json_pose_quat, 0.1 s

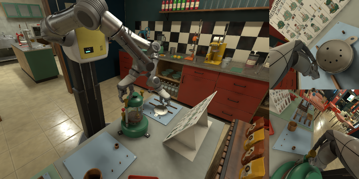R 522 -72 285, 1 0 -100, -32 -95 0, 15, tips 15 30 134, 17 73 135, 7 49 68, -11 46 60. L 568 347 41, 1 20 -98, -100 -1 -1, 6, tips 17 -35 122, 18 -67 124, 7 -48 71, -11 -45 63. Base. Camera 980 -506 700, -59 65 -48, 74 67 0
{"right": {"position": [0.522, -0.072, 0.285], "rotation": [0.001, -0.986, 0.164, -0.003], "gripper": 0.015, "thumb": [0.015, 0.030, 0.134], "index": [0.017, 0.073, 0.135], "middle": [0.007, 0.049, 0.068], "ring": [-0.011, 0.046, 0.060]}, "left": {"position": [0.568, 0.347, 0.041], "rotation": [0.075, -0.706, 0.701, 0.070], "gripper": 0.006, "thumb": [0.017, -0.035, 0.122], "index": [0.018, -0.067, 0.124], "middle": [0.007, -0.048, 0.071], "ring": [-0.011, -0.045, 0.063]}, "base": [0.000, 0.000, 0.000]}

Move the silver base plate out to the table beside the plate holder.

{"right": {"position": [0.522, -0.073, 0.284], "rotation": [0.003, -0.926, 0.379, 0.000], "gripper": 0.020, "thumb": [0.014, 0.026, 0.134], "index": [0.017, 0.076, 0.135], "middle": [0.007, 0.048, 0.068], "ring": [-0.011, 0.045, 0.061]}, "left": {"position": [0.569, 0.344, 0.050], "rotation": [0.094, -0.703, 0.699, 0.093], "gripper": 0.000, "thumb": [0.018, -0.044, 0.120], "index": [0.019, -0.059, 0.121], "middle": [0.007, -0.048, 0.069], "ring": [-0.011, -0.046, 0.062]}}
